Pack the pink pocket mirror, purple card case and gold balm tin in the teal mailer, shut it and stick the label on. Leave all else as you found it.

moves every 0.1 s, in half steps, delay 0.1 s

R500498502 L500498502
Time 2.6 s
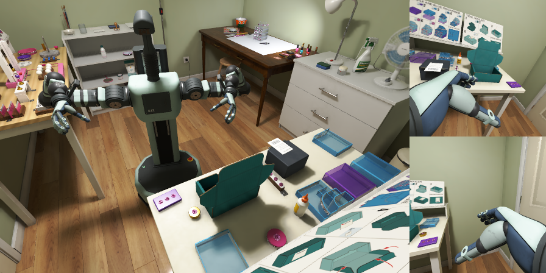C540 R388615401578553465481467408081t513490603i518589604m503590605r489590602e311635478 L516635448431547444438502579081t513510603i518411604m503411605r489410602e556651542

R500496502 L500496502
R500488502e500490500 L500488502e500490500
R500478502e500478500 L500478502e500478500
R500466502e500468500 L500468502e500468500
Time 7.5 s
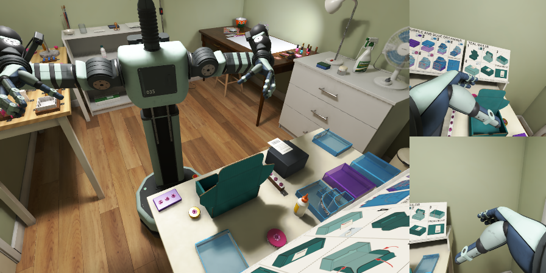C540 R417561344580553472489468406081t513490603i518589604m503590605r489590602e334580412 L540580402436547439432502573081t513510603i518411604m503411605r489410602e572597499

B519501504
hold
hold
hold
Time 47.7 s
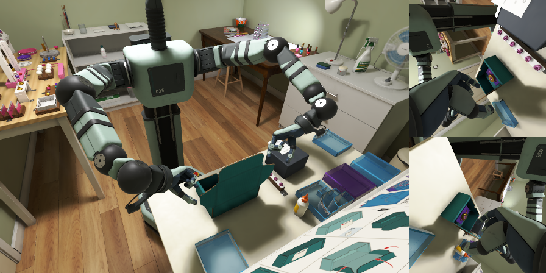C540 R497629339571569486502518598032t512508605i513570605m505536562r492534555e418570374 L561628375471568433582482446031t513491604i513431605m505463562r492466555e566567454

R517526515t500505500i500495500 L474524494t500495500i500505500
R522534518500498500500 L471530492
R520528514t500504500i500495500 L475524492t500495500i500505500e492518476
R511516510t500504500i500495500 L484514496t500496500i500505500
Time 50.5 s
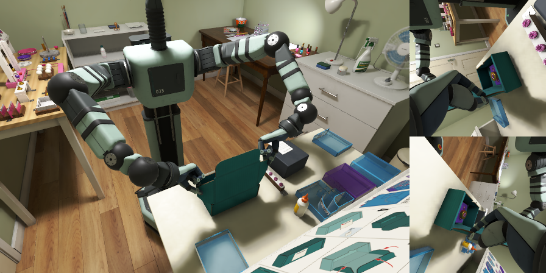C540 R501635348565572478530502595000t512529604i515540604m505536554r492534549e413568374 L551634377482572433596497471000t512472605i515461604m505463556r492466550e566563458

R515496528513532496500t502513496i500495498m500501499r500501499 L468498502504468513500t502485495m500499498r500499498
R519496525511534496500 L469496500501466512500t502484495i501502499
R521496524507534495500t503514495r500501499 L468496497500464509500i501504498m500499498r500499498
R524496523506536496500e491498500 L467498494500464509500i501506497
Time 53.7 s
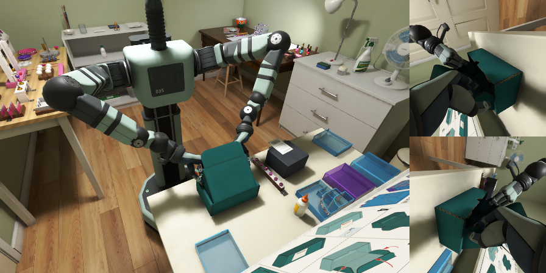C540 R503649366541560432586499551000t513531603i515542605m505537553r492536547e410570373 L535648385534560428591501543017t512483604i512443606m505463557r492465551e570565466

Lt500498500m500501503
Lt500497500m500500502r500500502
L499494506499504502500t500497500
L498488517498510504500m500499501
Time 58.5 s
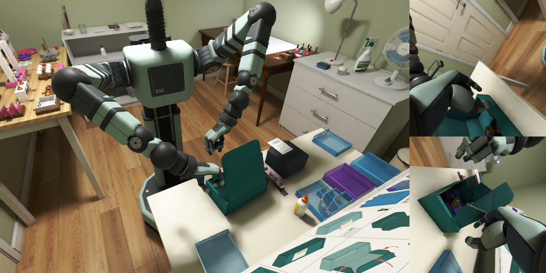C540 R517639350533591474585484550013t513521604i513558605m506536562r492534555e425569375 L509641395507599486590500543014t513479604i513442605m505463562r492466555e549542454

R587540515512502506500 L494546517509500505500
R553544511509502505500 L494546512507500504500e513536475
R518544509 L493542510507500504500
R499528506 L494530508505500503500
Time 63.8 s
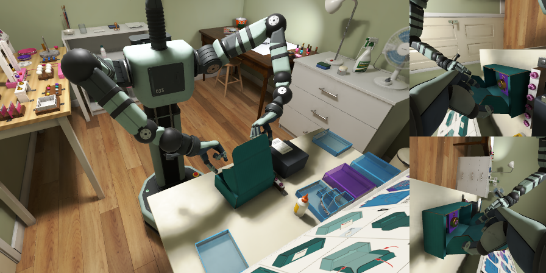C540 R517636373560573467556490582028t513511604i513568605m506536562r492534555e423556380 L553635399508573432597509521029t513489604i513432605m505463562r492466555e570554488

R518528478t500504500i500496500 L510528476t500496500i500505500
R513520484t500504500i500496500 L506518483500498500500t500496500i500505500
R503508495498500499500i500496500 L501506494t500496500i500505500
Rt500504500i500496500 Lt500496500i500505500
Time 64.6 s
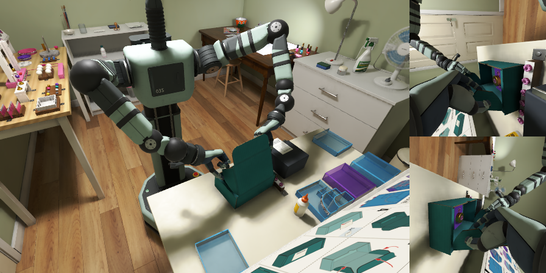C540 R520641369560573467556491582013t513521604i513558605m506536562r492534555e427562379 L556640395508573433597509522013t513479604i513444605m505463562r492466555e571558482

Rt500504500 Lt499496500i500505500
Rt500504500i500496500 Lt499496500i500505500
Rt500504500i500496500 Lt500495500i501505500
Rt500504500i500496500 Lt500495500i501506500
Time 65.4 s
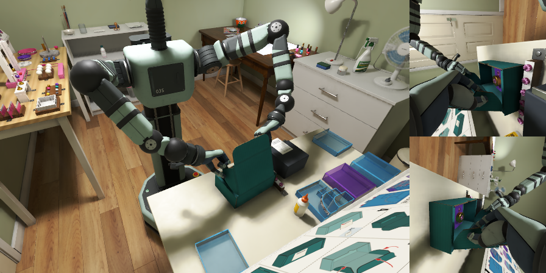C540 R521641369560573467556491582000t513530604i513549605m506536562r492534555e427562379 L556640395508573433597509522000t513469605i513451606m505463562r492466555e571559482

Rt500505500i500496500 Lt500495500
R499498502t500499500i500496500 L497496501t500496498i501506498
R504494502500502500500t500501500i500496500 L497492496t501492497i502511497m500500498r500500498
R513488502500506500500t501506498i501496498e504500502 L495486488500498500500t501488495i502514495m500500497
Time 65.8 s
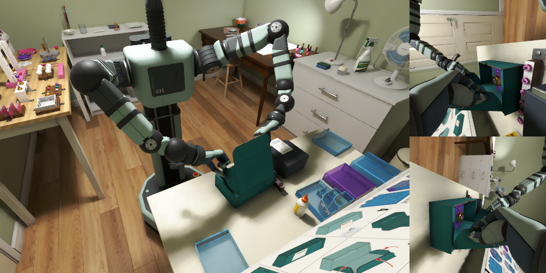C540 R521641369560573467557491582000t512531605i514545606m506536562r492534555e428562379 L556640394509573433597509522000t513466604i514454605m505463562r492466555e571558482

R523482503500514500500t501512496i501492496m500500498r500500498 L488482478500490500500t501488495r500500497
R530484506499522497500t501515495i502490495m500500497 L480482472497480501500t501487495m500500497
R524494514495528497500r500500497 L476492481495472497500r500500498
R512508522491530495500i502489495m500500497 L474508498492470494500t500488495m500500497r500500498
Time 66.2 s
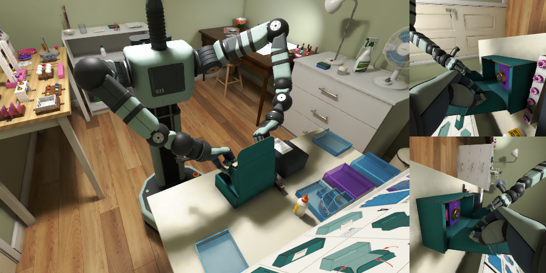C540 R526638369556573460566490575000t514533605i514544605m506536560r492534554e429560380 L554638390515573433594510532000t514466604i514455605m505463558r492466552e570557480

R493522528485524495500m500500497r500500498 L478524518488476487500t499488495r500500498
R479534528480518495500r500500498 L481536529488482485500
R476540521479514496500m500500497r500500498 L487542529490486484500m500500498r500500498
R478540513484512496500 L492540525491488487500
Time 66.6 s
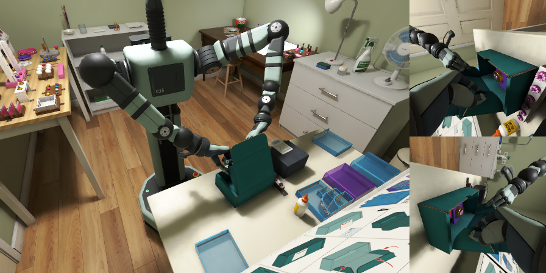C540 R524644374550564442578496563000t513533605i514544605m506536556r492534551e433559382 L551644394534565432588504547000t514466604i514455605m505463556r492466550e572560481

R482532509488508496500m500500497r500500498 L497530519494490490500
R488520505492506498500 L498520513495494493500t500487495m500500498r500499498
hold
R496502503m500501499r500501499
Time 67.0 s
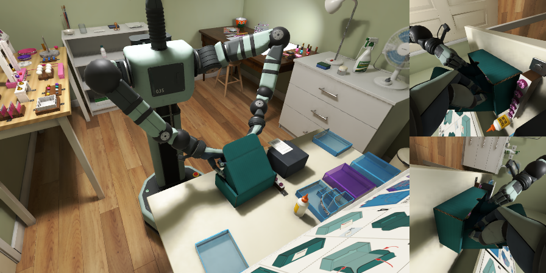C540 R522649375548560436580499559000t512533604i514544605m506536554r492534549e435562381 L551648396540560431586502552000t513466604i514455605m505463554r492465548e574565482

R497500501
Lt501488495m500499499r500499499
Lt500491497i501508497r500499500
Rr500501499 Lt500497499i500502499m500501500r500500501
Lt500501500i500499500m500501501r500501501
Lr500501500
Li500499500
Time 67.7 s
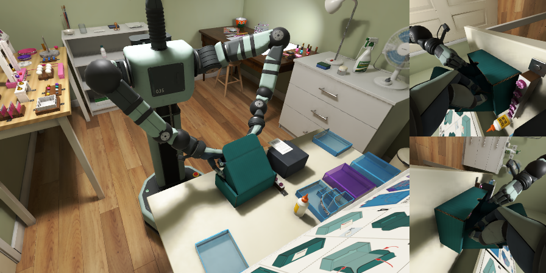C540 R522649375548560436581499559000t512533604i514544605m506537553r492536547e435562381 L551648396540560431586502551000t513468605i514454605m505463553r492465548e574565482

Lt500500499i500499500
Lt500503500i499496500
Lt500508500i499493500m500500502r500501503
Lt500512499i499490500m500502503r500501505
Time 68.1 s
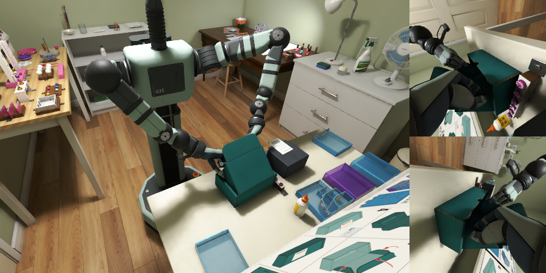C540 R522649375548560436581499559000t512533604i514544605m506537553r492536547e435562381 L551648396540560431586502551000t513470604i513452605m505463554r492465547e574565482

Lt500511499m500500506
Lt500506500m500500504r500500505
Lt500501500m500500503
Lt500498500m500500502r500500503
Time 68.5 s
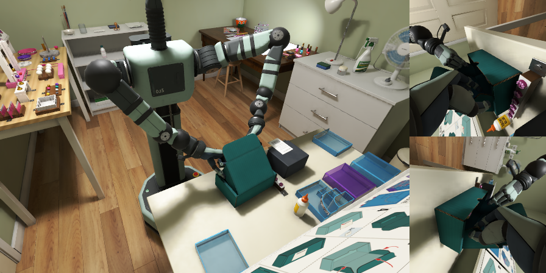C540 R521649374548560436581499559000t512533604i514544605m506537553r492536547e435562381 L551648396540560431586502551015t513481604i513443605m506464559r492466553e574565482

Lt500498500
L498498504m500500502
L495490513501506503500
L495482524500514504500m500499502
L492474534502518505500
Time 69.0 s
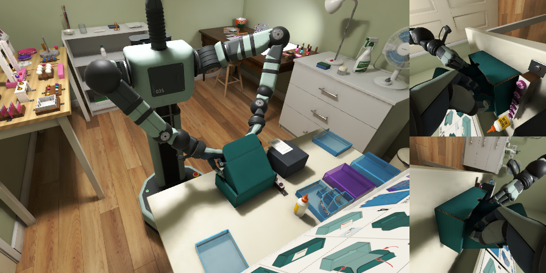C540 R521649374548560436580499559000t512533604i514544605m506537553r492536547e435562381 L550647398536561429588503547013t513479604i513443605m506464562r492466555e574564485

L485468542507516508500e490472546
Rt502513495i502490496 L474460543516506513500
L464456540526496515500
L459452533533490514500
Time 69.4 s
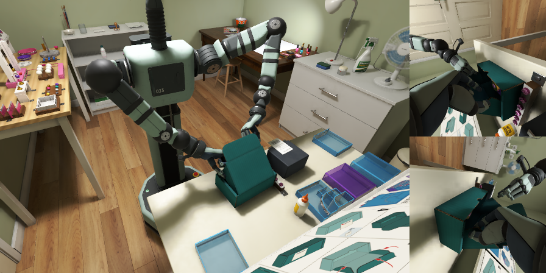C540 R522649375548560436581499559000t512533604i514544605m506537553r492536547e435562381 L545639407527571434590506543014t513479604i513443605m506463563r492466555e569554493

L456450520534488513500
R497500501 L454450497533490514500
L454450479533490514500
L455450468534492517500
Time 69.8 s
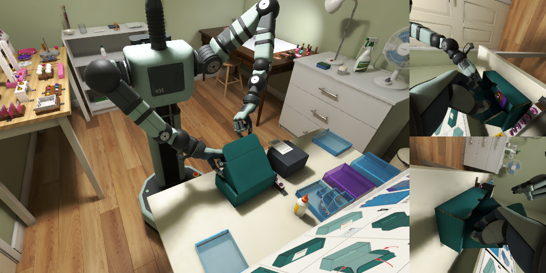C540 R521649374548560436581499559000t512534604i514544605m506537553r492536547e435562381 L538631409524585453587503549014t513479604i513443605m506463563r492466555e560541490

L455452464534492517500
L463464459531494518500
L472478454529496517500
L486498457524498514500
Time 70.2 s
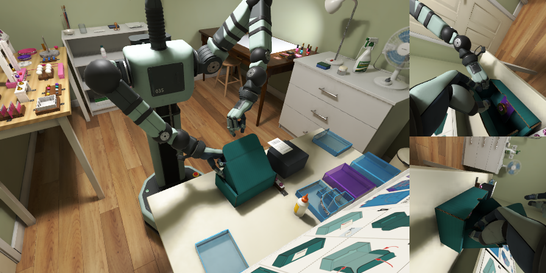C540 R521649374548560436581499559000t512534604i514544605m506537553r492536547e435562381 L530624402515596476584500554014t513479604i513443605m506463563r492466555e550532480

L493514465519500512500
L500528478
L504530488
L502520496
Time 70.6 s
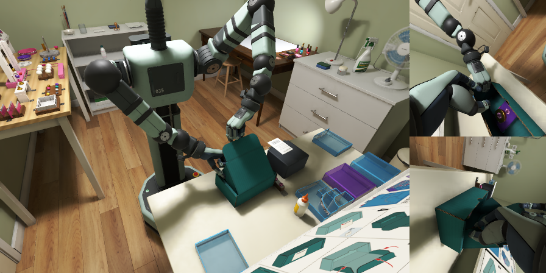C540 R521649374548560436580499559000t512534604i514544605m506537553r492536547e435562381 L528627396509599487584499554014t513479604i513443605m506463563r492466555e549534469

hold
hold
Rt502509497i501493497 L500506504
Rt500503499i500498499 L502512505m499500500
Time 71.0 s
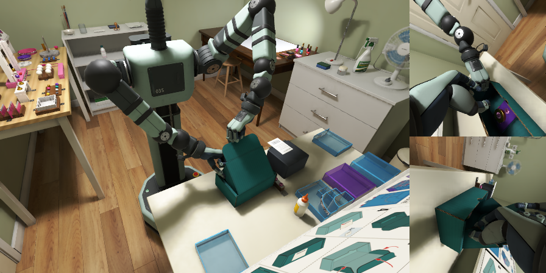C540 R521649374548560436581499559000t512534604i514545605m506537553r492536547e435562381 L529629395509599487584500554014t513479604i513443605m506463563r492466555e550536467

Rt500499500i500501500
R498498504
R488488514501496498500t500499500i500501500
R475474523505494498500i500501500e469482495
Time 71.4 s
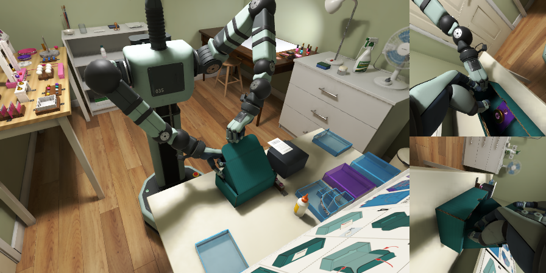C540 R521648376549560437580498560000t512531605i514546605m506537553r492536547e434562381 L529630396509599486584500554014t513479604i513443605m505463563r492466555e551536467

R454464515511492501500t500497500i500503500
R438458498518490505500t500493499i499507500m500499502r500499503 Lt500500501m500500499
R443454467525490508500t500490500i499511500m500499506r500499504 Lt499500501m501501499
R463452441530492511500i498509500m500500505r500499505 L497502501
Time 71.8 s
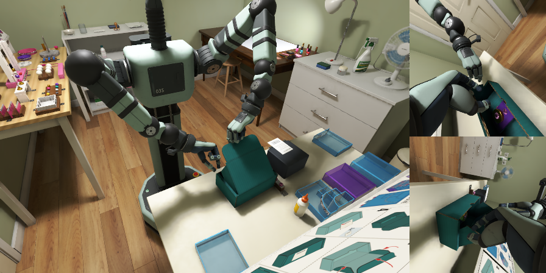C540 R512642376551566445576494564004t512527604i514550605m506537554r492535549e425556381 L529630396509599487584500554014t513479605i513443605m505463562r492466555e551536467

R504458421531496514500m500500503r500499505 L497506505502500501500
R539466414530498515500m500500504 L495512511
R555474422527500514500m500500504r500500503 L491524518504500502500
R550476438522502509500 L488532523504500502500
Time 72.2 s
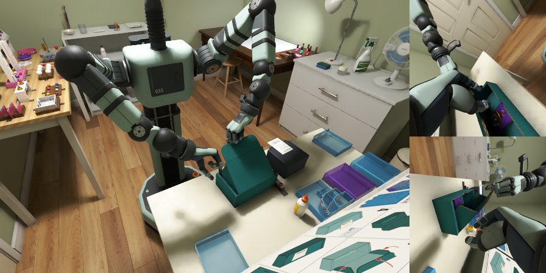C540 R514634361545581463575488565013t512521605i512558605m506536560r492534554e421554381 L528632397508599487584500554013t512479605i513443605m506464562r492466555e551537467

R526486466r500500501 L484540528504500502500t500500499m500499501
R507492490504500502500 L482542527504500502500
L483544525505500503500m499499501
L485546521505500503500
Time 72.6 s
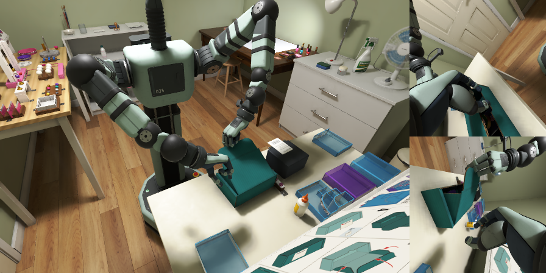C540 R519632355542585469576485563014t512521605i512558605m506537562r492534556e426558380 L525640402506599490584500554013t512479604i513443605m506464562r492466555e552539465

L486548518505500503500
L488550514505500503500
L491548513
L493544510504500502500
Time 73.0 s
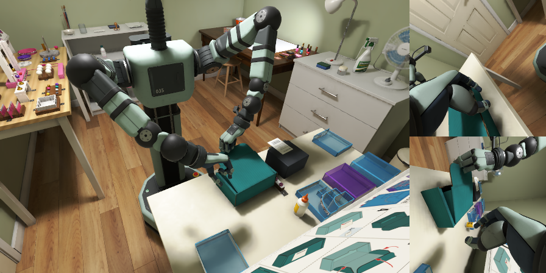C540 R519632355542585469576485563014t512521605i512558605m506537562r492534556e426558380 L523650406504600494584500554014t512479604i513443605m505463563r492466555e555544460

L494532508
L496522504
hold
Lm500500499
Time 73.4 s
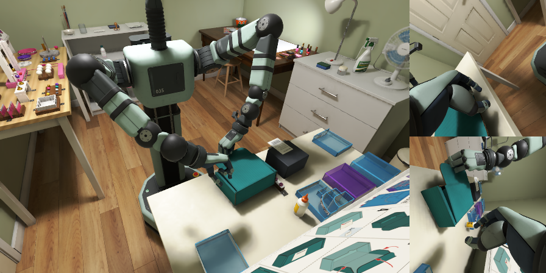C540 R519632355542585469576485563014t512521605i512558605m506537562r492534556e426558380 L522657407503600495584500554014t512479604i513443605m505463563r492466555e556549456

hold
hold
R527510509505502503500 L499500502
R557520516511504505500 Lm501501500
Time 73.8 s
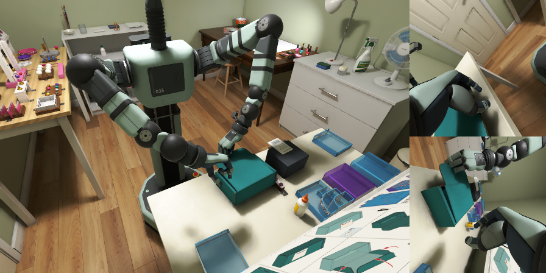C540 R519632355542585469576485563014t512521605i512558605m506537562r492534556e426558380 L522657407503600495584500554014t512479604i513443605m505463562r492466555e556549455

R585530523513504509500
R596534526514504512500
R602536529514504512500
R596536528515504510500
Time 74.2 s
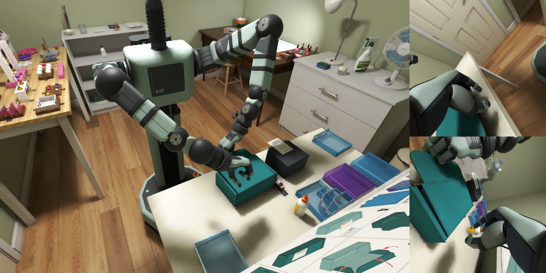C540 R537639360535591477579484559014t512521605i512558605m506537562r492534556e440568382 L522657407503600495584500555013t512479604i513443605m506464562r492466555e556549455

R572542525512504506500 Lm500500501
R548546520507504504500
R520548510502502501500 Lm499499501
R504548506 Lm499499500
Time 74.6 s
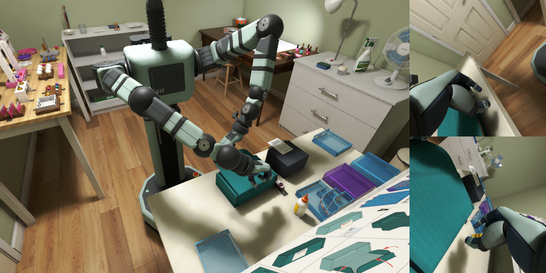C540 R552650365530594484581483556014t512521605i512558605m506537562r492534556e457588390 L522657407503600495584500554013t512479604i513443605m506464563r492466555e556549455

R495540502500500500500 L499506497502502501500
R494530504 L503512495
R496516504 L505518494502502501500
R496506504 L507518495
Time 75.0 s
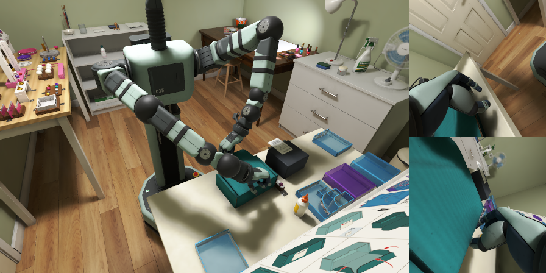C540 R551656365530594484581483556014t512521605i512558605m506537562r492534556e458593391 L523658406502600496585500553014t512479604i513443605m505463563r492466555e557550454

L508518493
Rt502500500 L510514489500500500500
Ri501499501 L512502486497500496500
R496502504t503500500 L510490485492498494500
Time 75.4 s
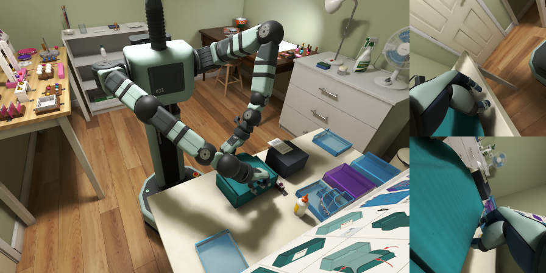C540 R551656365530594484581483556014t511521604i512558605m506537562r492534556e458593391 L524661405502600496585500552014t512479604i513443605m505463563r492466555e557554452

Rt503500500 L508482488490498493500
Rt503500500 L508478488488500492500m501500499
L508478484487500491500t498498500i500502500
Rt504500500i501498499 L510476480485500490500t498493499i501506499m500500498r500500498
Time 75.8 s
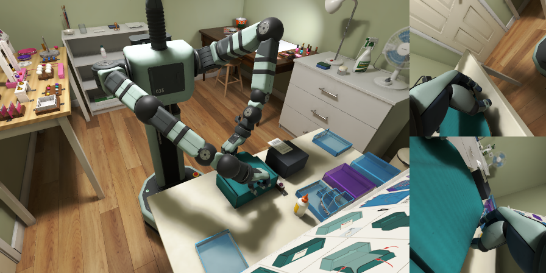C540 R551656364530594484582483555014t511521604i512558606m506537562r492534556e458593391 L526658403508599488585500552013t516479604i513443605m506463562r492466555e557551454

L511476479485498490500t498489497i501510497m500500497
L512476477487498491500t497491498i500509498r500500497
L514478476488498494500t495496499i499503499m500500497
Rt505501500 L517478475489498495500t495501501i499498501m500500497r500500498
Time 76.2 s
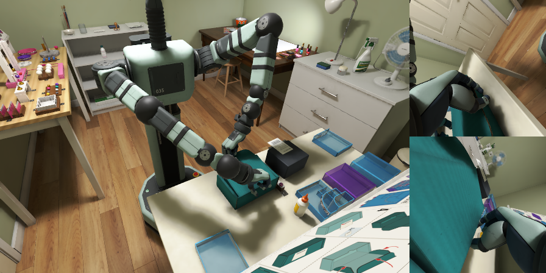C540 R551656364530594484582483555014t511521604i512558605m506537562r492534556e458594391 L527654400512597479585500552003t518472603i515450604m505463559r492466553e556548457

L515480479494498495500t495503501i498497501r500500498
Rt505500500 L511482483496500496500i499496501r500499498
L509486487t497503500m500501500r500499499
L507492490499498497500i499496500m500501501r500500501
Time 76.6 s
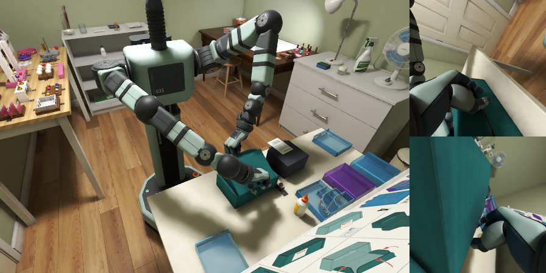C540 R551656364530594484582483555013t512521604i512558605m506537562r492534556e458593391 L529650397515596475585500552007t516475604i514447605m505463557r492465551e556546458

Ri502499500 Lt497502500m500500502
Lm500500502r500500502
Li499498501m500500502r500500502
Rt504500501 Lt497502501
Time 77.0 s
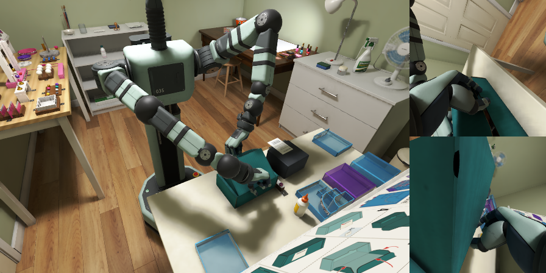C540 R551656365530594484581483556014t513521604i513557605m506537562r492534556e458593391 L529650396516596475585500553009t515476604i513445604m505463559r492466552e555546458

Rt501503500i500497500 Lm500500501
Rt500507499i500493499m500500499r500500498 L500498496502500501500m500500501
Rt501510498i501491498m500500497 L504500493507500504500t498501500r500500501
Rt501506499i501494499r500500497 L506504488513502509500r500500502
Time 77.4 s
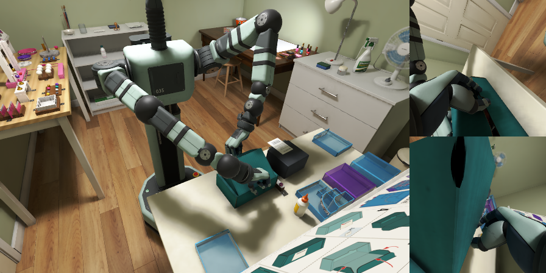C540 R551656365530594484581483556010t512524604i512556605m506537561r492534555e458593391 L530650396515596476585500552011t514477605i513444605m506464560r492466553e555546458

Rt501501500i501498500m500500497 L507508486519502512500
Rt501498500m500500497r500500498 L505510485522500514500t500501500i500499500m500500502r500500502
R495496506501500503500t501497500i500501500r500501498 L503512490523500512500t500501500r500500502
R494492508501502507500i500501500m499500500r500501499 L501514494520500510500
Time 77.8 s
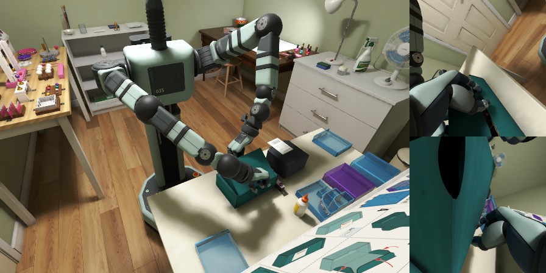C540 R551656365530594484581483556007t512526603i513554605m506537557r492534552e458593391 L531652394507599489586500551012t513478605i513443605m506464561r492467554e555549455

R494488508500502509500t501497501i500502500m499500502 L499508497512498506500r500499502
R494486508500502509500r500500502 L500502500505498503500
R494486508502502510500m500500502r500499502
R494486508502502510500i500501500m500500502
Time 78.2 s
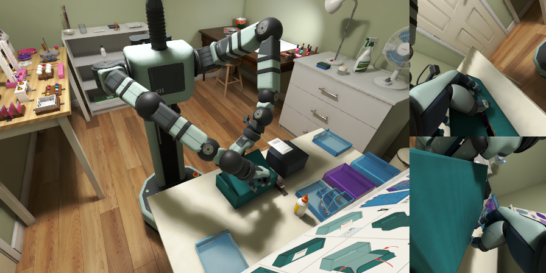C540 R551654366523596484583489554011t511523604i513556605m505537559r492534553e460590392 L531653395503600495586500551013t513479605i513443605m506464562r491466556e555551452

R494486508502502510500 L499500497
R494488508500502509500t502500500r500500501
R494490508500502509500m500500501
R495490511500502509500
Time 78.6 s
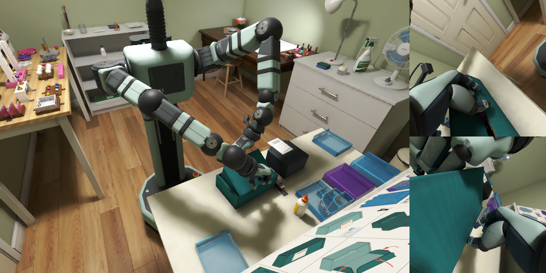C540 R551652366517597484585493553012t510522604i513557605m505537560r492534553e461589393 L531653394503600496586500551013t513479605i513443605m506464562r491466556e555551452

R495490511502502510500
R493492510502502510500t502500500
R491492513503500508500 Lr501500499
R487490516503500508500
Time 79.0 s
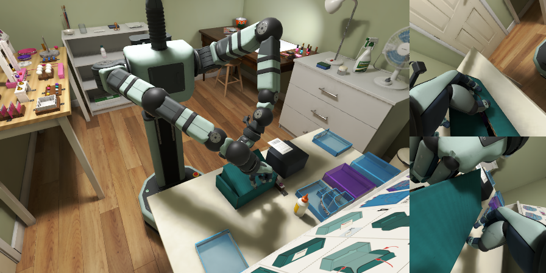C540 R550651367511598485586498552012t510522604i512557605m505537561r492534554e463589395 L531654394503600496586500551013t513479605i513443605m506464562r491466556e555551452

R486488520505500507500r500500501
R486486520508500506500
R486488518509500505500
R486488518509500505500
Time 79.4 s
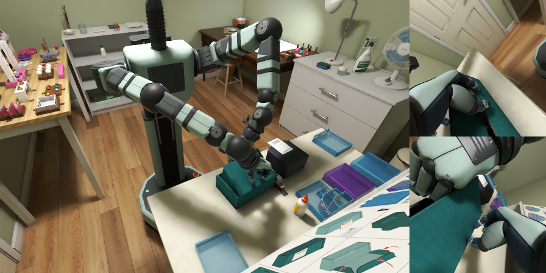C540 R548648370507599489586500552012t511522604i513557605m505537561r492534555e463585395 L530653394503600496586500551013t513479605i513443605m506464562r492466556e555551452

R486490520509500505500 L500502500
R484492519507500504500 L499506502498498499500
R484494519507500504500 L500508504
R485494521505500503500 L500506504498500499500
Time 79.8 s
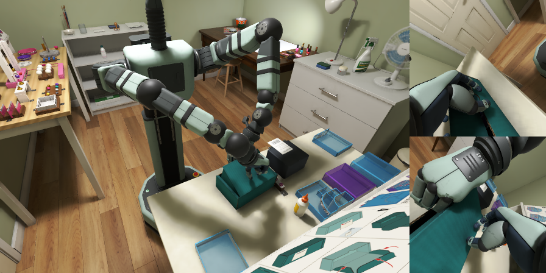C540 R546646374504600494586500552012t511522604i513557605m505537561r492534555e461581394 L530654395503600495586500551013t513479605i513443605m506464562r492466556e555551452

R485498521503500504500 L498506504498500499500
R486502520503500504500 L498506504496498498500
R486506518 L498506504
R488508519r500500499 L499506502r500500499
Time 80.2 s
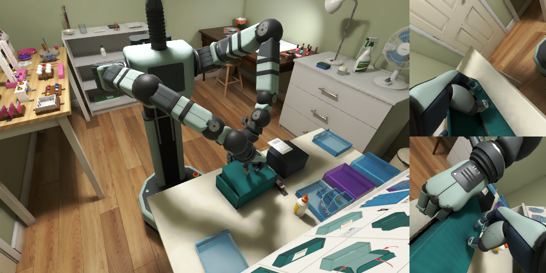C540 R544645377502600496586500551012t510522604i512557605m505537561r492534555e459577393 L530656396504600493586500551013t513479605i513443605m506464562r492466556e556552451

R491508513
Rt502501500i500499500
Rm500500499
Lr500501500
L497494501
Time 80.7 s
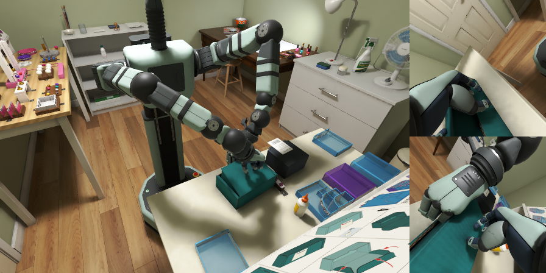C540 R544646378502600496586500551012t510522604i512557605m505537560r492534554e459575392 L530657396504600493586500551013t513479605i513443605m506464562r492466555e556553451

L491492513
Rt502500500 L484492528497498501500r500500501e509494518
Rm500500501 L488492532493492505500e522500531
L500492531490486511500e533510541
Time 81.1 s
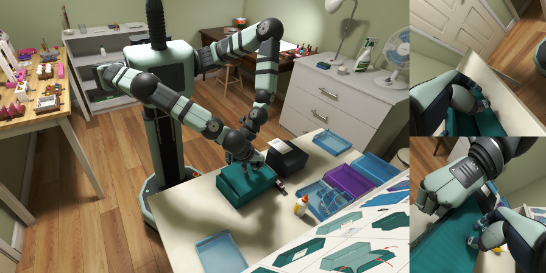C540 R543647379502600497586500552011t511523604i512556605m505536560r492534554e459576392 L528656399504600492585501552013t513479605i513443605m506464562r492467555e556551453

R494502504499500497500 L517494529487482516500
R494506504497500496500i500501500 L524496528483478520500
R496510504495500497500 L529494526479474523500
R495514506493500496500 L530494529479474523500
